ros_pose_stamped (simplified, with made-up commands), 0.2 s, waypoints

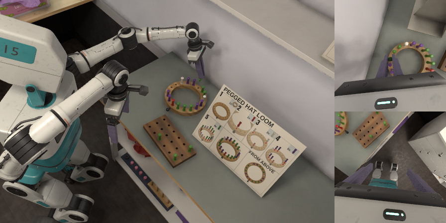R 372 -25 316, 0 0 -100, 0 -100 0, 128. L 638 502 127, 34 -7 -94, -21 -98 0, 14. Base. Camera 590 -592 1178, -6 61 -79, 98 19 8
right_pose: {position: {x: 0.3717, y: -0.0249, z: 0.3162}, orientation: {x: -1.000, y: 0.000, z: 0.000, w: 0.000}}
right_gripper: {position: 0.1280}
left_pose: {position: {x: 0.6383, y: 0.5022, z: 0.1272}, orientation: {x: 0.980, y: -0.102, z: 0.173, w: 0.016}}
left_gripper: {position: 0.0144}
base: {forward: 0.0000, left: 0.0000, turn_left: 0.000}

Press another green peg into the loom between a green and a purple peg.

right_pose: {position: {x: 0.3721, y: -0.0244, z: 0.3161}, orientation: {x: -1.000, y: 0.000, z: 0.000, w: 0.000}}
left_pose: {position: {x: 0.6399, y: 0.5007, z: 0.0958}, orientation: {x: 0.979, y: -0.104, z: 0.173, w: 0.017}}
left_gripper: {position: 0.0003}
base: {forward: 0.0005, left: 0.0001, turn_left: 0.000}
